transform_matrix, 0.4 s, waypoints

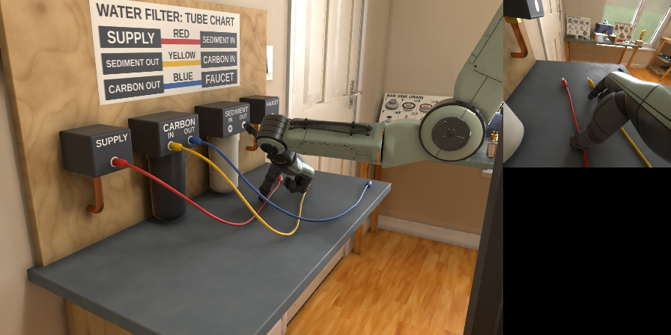R 121 -565 878, -5 -47 -88, -100 9 1, 63, tips 21 0 149, 20 112 150, 8 52 89, -13 49 80. Base. Camera 853 164 1251, -63 -73 -29, -76 65 0
matrix: -0.072 -0.996 -0.052 0.121 -0.880 0.087 -0.467 -0.565 0.469 0.012 -0.883 0.878; gripper: 0.063; thumb: 0.021 0.000 0.149; index: 0.020 0.112 0.150; middle: 0.008 0.052 0.089; ring: -0.013 0.049 0.080
base: 0.000 0.000 0.000

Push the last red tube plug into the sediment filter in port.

matrix: -0.070 -0.996 -0.054 0.099 -0.882 0.087 -0.464 -0.498 0.466 0.015 -0.884 0.877; gripper: 0.062; thumb: 0.019 0.000 0.149
